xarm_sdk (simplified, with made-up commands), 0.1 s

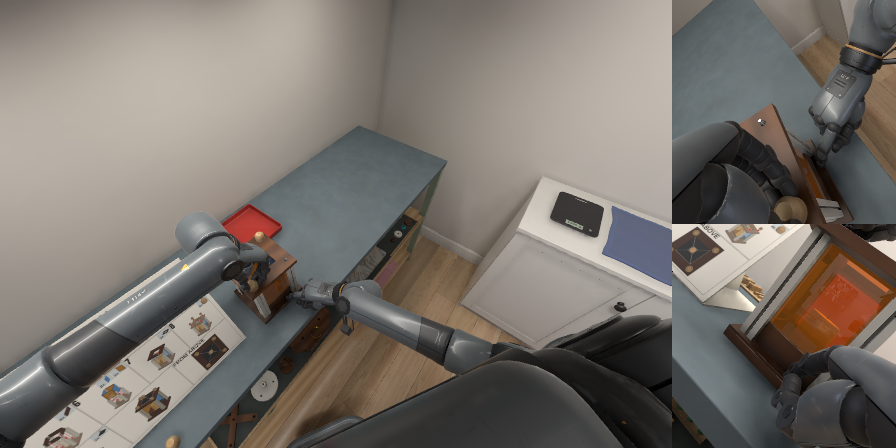R 486 -74 5, 23 26 -94, 64 69 34, 0, tips 35 77 94, 30 110 121, 6 40 65, -13 37 60. L 495 53 200, -18 26 -95, -56 76 31, 17, tips 17 -31 123, 25 -64 124, 6 -65 124, -13 -41 63. Base. Camera 121 -27 798, 61 -23 -76, -35 -94 0
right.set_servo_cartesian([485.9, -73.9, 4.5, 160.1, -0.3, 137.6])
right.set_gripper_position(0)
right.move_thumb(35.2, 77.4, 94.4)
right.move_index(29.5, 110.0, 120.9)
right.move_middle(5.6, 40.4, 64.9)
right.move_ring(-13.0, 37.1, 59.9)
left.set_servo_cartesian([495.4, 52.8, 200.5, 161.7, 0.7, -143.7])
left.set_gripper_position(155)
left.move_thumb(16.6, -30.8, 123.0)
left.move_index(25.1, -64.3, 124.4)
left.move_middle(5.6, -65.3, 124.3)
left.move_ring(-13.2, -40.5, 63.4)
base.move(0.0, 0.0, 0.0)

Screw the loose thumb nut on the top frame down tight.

right.set_servo_cartesian([484.8, -76.6, -4.6, 162.0, -0.2, 137.7])
right.move_thumb(35.2, 77.3, 94.4)
right.move_index(28.5, 97.7, 124.3)
right.move_middle(5.6, 40.4, 64.8)
right.move_ring(-12.7, 37.1, 59.8)
left.set_servo_cartesian([495.3, 53.1, 199.3, 161.7, 0.0, -172.7])
left.set_gripper_position(26)
left.move_thumb(17.2, -39.7, 120.7)
left.move_index(25.1, -61.3, 123.4)
left.move_middle(5.6, -60.6, 122.5)
left.move_ring(-13.2, -40.5, 61.0)
